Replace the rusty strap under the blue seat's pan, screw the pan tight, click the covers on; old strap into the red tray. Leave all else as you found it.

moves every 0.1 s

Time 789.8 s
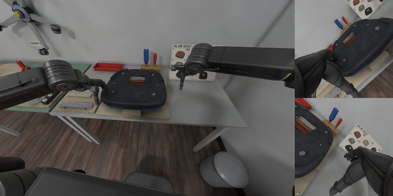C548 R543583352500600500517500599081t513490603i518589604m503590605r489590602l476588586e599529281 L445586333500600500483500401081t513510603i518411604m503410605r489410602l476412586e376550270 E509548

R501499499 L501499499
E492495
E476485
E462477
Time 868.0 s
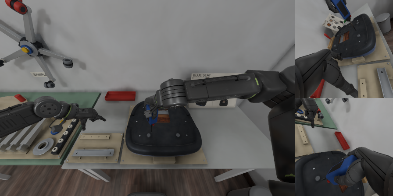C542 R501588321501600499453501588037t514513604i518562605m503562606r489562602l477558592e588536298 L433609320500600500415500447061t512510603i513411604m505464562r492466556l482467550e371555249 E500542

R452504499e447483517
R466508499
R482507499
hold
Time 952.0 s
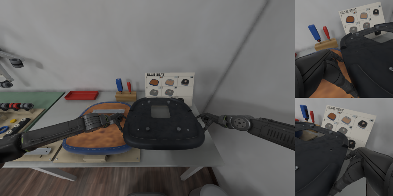C542 R582629334450587498498501600060t513489603i512585605m505537562r491533556l482533550e626557249 L466629335548588498497499400057t513510603i513418606m505464562r492466556l482467550e381576269 E500542

R562498498i507490503 L573498497
R561498498 L572498497
R561498498 L572498497
R560499497 L572499497
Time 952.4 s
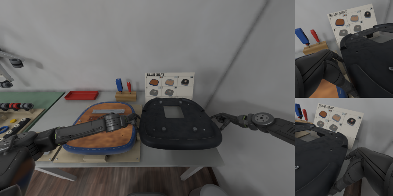C542 R605629333450587498498501600058t513490603i512584605m505537562r491533556l482533550e627558244 L489629334548588498497499400056t513510603i513419605m505464562r492466556l482467550e394587281 E500542

R559501497i507491502 L571500497
R551510498 L563509497t511494501e552522525
R537524499i507492502 L549523497
R521537499 L532537498t512494501
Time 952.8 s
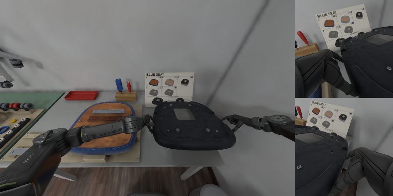C542 R622634333450586498497501600051t511494604i518578607m505537562r491533556l482533550e626560248 L508634334549587498496499400052t510507604i517422606m505464562r492466556l482467550e410594290 E500542

R508545499i502499501 L517546498i502501501
R501548499t514504501i496509498 L507549498t515497501i496491498
R497551499t515502500i495511497 L503550498t516498501i495489498e512521489
R496548498t515500500i495508497 L502546498i496491497e512518490
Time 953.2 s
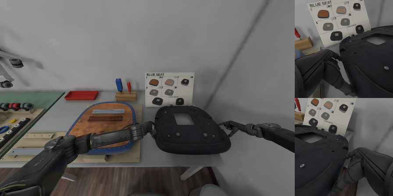C542 R625651333450587498496500600054t510495604i515586605m505537562r491533556l482533550e623570255 L510651334549587498496500400057t510508604i514414605m505464562r492466556l482467550e416602286 E500542

R496541498t516499500i497504498 L501539499t517499500e511515492
R496531498i498503499 L501530499t518499500i499497499e510512493
R496522499t515500500 L501522499e509510495
R495519498t510501500 L502517498t512497500e507508496
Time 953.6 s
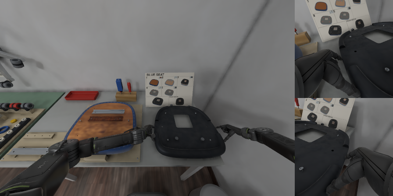C542 R626659333450587497496501600062t519488603i513589604m505537562r491533556l482533550e619580260 L510661335550587497495500400064t517513602i513410603m505464562r492466556l482467550e419606285 E500542

R494517499 Lt510495501i500501501
hold
Rt507507502i501498501 Lt509491502
Rt506510503i502498501 Lt510489503i501501501
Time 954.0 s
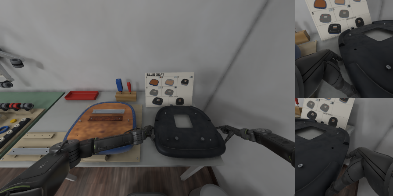C542 R626661333450587497496502600068t520483601i511590603m505537562r491533556l482533550e618582261 L510662334549587497495499400066t516516601i512411604m505464562r492466556l482467550e419606285 E500542

R493505499t505512503 Lt509488503
Rt501513504 Lt509487504
Rt502514504 Lt509486504i502502501
Rt502514504i503497501 Lt509486504
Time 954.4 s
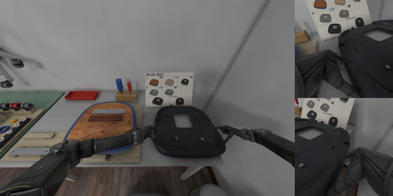C542 R626662333450587497497502600066t516485602i511591603m505537562r491533556l482533550e618582260 L510662334549587497495499400066t515515602i512410603m505464562r492466556l482467550e419606285 E500542

R495504501t503515504 L502503500t509485504
R498503501t505514504i504495502 L499503500t509485504
R502503501t505512504i504494503 L496502500t509484504i503503502
R506502500t504511503 L492502500t507485504i502504502
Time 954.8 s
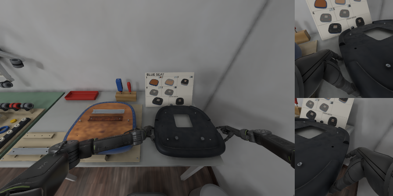C542 R626662333450587498497501600058t515493605i513590603m505537562r491533556l482533550e617583260 L509662334549587497496499400059t518509604i514412604m505464562r492466556l482467550e418606284 E500542

R508501500t503508502i503494502e493511506 L490501500
R506500499t502505501i502495502e494510504 L491501499t502492502i499499500
R504496498t499498500i500499500e498505499 L494496499t499497500i498498499
R501484498t497491498i498503499e507493491 L496483499t496503499i499498499
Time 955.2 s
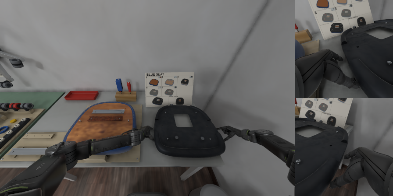C542 R628662332450586498497501600050t516498606i515585605m505537562r491533556l482533550e616585261 L507662334549587498496500400048t520499606i513413605m505464562r492466556l482467550e416606282 E500542

R501470499t496491498i497503499e514482485 L498470499t493509498
R500459499t497493498 L499458499t494510497
R499453499i499503499 L499452499t495508498i500497499
R499450499 L499449499e491479513
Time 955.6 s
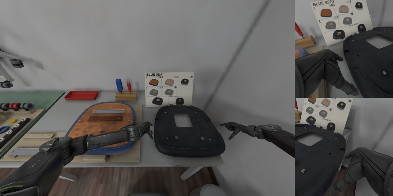C542 R629649333450587498497501600060t513490603i513589604m505537562r491533556l482533550e621577254 L506648334549587499497500400059t513510603i513413605m505464562r492466556l482467550e413602285 E500542

R499450499 L499448499e492478514
R500450499 L499448499e494477514
R498450499 L496450500e493477513
R493449499500500499500 L486454503500500502500e488474510
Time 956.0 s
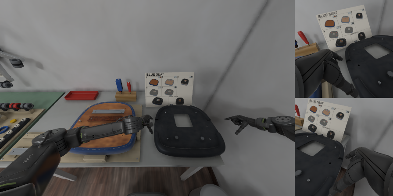C542 R629632333450587498497501600061t513490603i513589604m505537562r491533556l482533550e625567248 L506631334549587499497500400061t513511603i513411604m505464562r492466556l482467550e410594289 E500542

R484452497500500497500 L472462507500500505500
R467458496500500493500 L456476512500500508500
R452464494500500489500 L444490515500500510500
R442469493501501487500 L437498517500499512500
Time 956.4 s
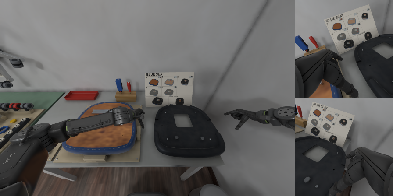C542 R618619332459591498498502600061t513490603i513589604m505537562r491533556l482533550e627558240 L491623339541591499497500400061t513511603i513411604m505464562r492466556l482467550e402586289 E500542

R438471493501501486500 L435500518500499512500e469476485
R436473493501500486500 L435501518500499513500e471476484
R436474493500500486500 L435501518500499513500e474479483
R436474493500501485500 L435501518500499513500e477481483
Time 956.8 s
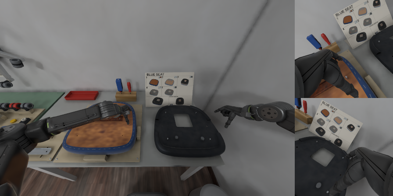C542 R597610330475597498499502600061t513490603i513589604m505537562r491533556l482533550e628554236 L468624345527596499498500400061t513511603i513411604m505464562r492466556l482467550e392578284 E500542

R437474494501501485500 L434501518500499513500e479482483
R438474494501501485500 L434501518500499512500
R441475494501501486500 L435501518500499512500
R449478495501501488500 L435501518500499513500
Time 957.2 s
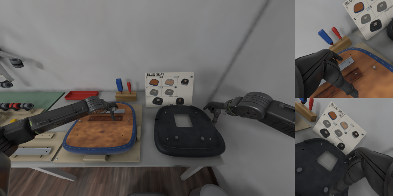C542 R577601328493600499500501600061t513490603i513589604m505537562r491533556l482533550e627558243 L446625352513599500499500400061t513511603i513411604m505464562r492466556l482467550e385572278 E500542

R461483496501501490500 L438501517501499512500
R477489497 L446501514501499511500
L459500510500500508500
L476500506500500505500
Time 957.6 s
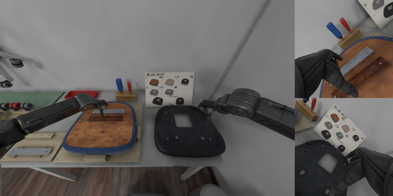C542 R569598327500600500501500600061t513490603i513589604m505537562r491533556l482533550e625562252 L428625357501600500500500400061t513511603i513411604m505464562r492466556l482467550e382570274 E500542

hold
L497499500
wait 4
L500500499
R499500499 L499500499
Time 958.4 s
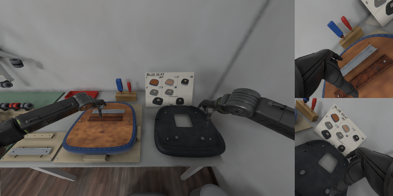C542 R569598327500600500501501600061t513490603i513589604m505537562r491533556l482533550e625562253 L426625358500600500500500400061t513511603i513411604m505464562r492466556l482467550e382569274 E500542

hold
hold
R499500498
hold
hold
